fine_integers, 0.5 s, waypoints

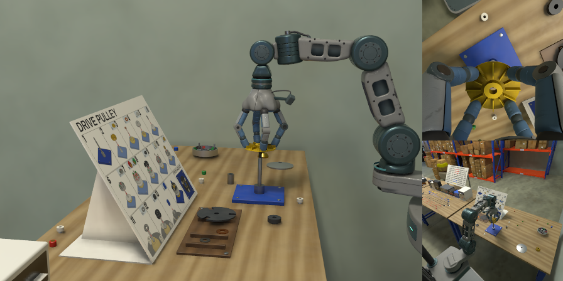R 600 1 168, 0 0 -100, 93 37 0, 65, tips 0 -42 157, 43 0 157, 0 42 158, -41 0 158. Base. Camera 362 1422 473, 26 -94 -21, -96 -27 1
60017,75,16799,-17548,-26017,49,6539,0,-4228,15741,4344,0,15654,0,4211,15798,-4118,0,15763,0,0,0

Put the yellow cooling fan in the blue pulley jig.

59974,50,15527,-17543,-26011,45,5088,0,-2544,15271,2491,0,15138,0,1715,15004,-1733,0,14981,1,0,0
